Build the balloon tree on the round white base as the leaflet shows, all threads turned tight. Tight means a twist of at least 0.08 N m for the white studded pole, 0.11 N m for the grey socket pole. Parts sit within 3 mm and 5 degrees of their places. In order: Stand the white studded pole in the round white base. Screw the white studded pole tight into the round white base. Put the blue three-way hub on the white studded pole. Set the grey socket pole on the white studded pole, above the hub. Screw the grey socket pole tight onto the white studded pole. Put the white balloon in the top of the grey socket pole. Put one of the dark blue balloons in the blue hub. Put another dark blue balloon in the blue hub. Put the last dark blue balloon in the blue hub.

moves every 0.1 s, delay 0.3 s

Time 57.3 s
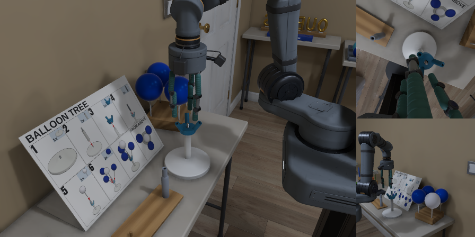C532 R507608429500600500425500566057e562518438

R476520463499463501500
R478519470499469500500
R484516480499478500500
R490512487499486501500
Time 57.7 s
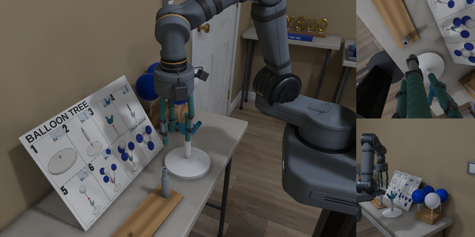C532 R497616411500600501401500514057e548521428

R494510492500492501500e493507497
R496511496500495501500
R498512499
R500510500
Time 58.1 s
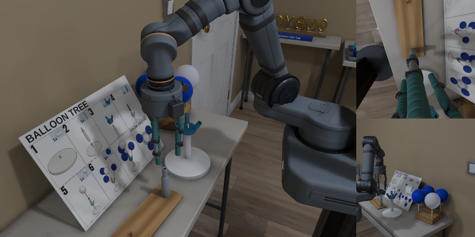C532 R492622404501600501401501489057e541525424

hold
hold
hold
R500505500500500500490
